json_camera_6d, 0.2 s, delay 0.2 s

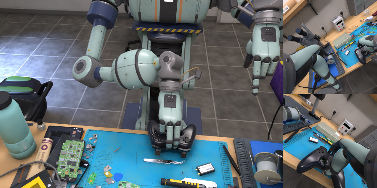R 91 127 759, -1 82 57, -10 56 -82, 57, tips 16 9 125, 24 81 125, 6 81 125, -10 43 56. L 293 -45 680, 1 75 66, 12 -65 75, 72, tips 15 12 123, 16 -105 124, 6 -44 74, -10 -40 66. Camera 1388, -1 -76 -65
{"right": {"position": [0.091, 0.127, 0.759], "rotation": [0.995, 0.060, -0.077, -0.097, 0.564, -0.820], "gripper": 0.057, "thumb": [0.016, 0.009, 0.125], "index": [0.024, 0.081, 0.125], "middle": [0.006, 0.081, 0.125], "ring": [-0.010, 0.043, 0.056]}, "left": {"position": [0.293, -0.045, 0.680], "rotation": [-0.993, -0.064, 0.097, 0.115, -0.653, 0.749], "gripper": 0.072, "thumb": [0.015, 0.012, 0.123], "index": [0.016, -0.105, 0.124], "middle": [0.006, -0.044, 0.074], "ring": [-0.010, -0.040, 0.066]}}

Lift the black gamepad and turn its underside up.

{"right": {"position": [0.091, 0.105, 0.740], "rotation": [0.995, 0.059, -0.077, -0.097, 0.562, -0.821], "gripper": 0.043, "thumb": [0.018, 0.051, 0.115], "index": [0.022, 0.059, 0.121], "middle": [0.006, 0.059, 0.119], "ring": [-0.010, 0.043, 0.056]}, "left": {"position": [0.293, -0.046, 0.680], "rotation": [-0.993, -0.064, 0.097, 0.115, -0.651, 0.750], "gripper": 0.072, "thumb": [0.015, 0.012, 0.123], "index": [0.016, -0.106, 0.124], "middle": [0.006, -0.043, 0.075], "ring": [-0.010, -0.041, 0.066]}}
